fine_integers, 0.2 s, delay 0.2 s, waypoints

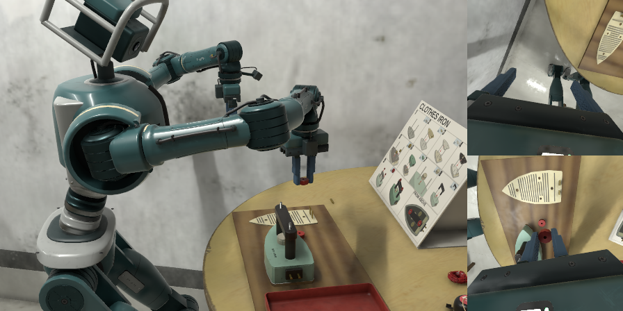R 487 -20 941, -1 0 -100, 98 19 -1, 25. L 341 297 1008, 0 1 -100, 0 -100 -1, 110. Base. Camera 203 -1235 1467, 9 93 -35, 99 -10 -4
48737,-1996,94141,-19937,-24163,136,2482,34051,29715,100846,-31347,14,40,11000,0,0,0

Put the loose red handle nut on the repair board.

49019,-1189,85936,-20338,-23834,63,0,34041,29700,100828,-31416,4,5,11000,32,9,2
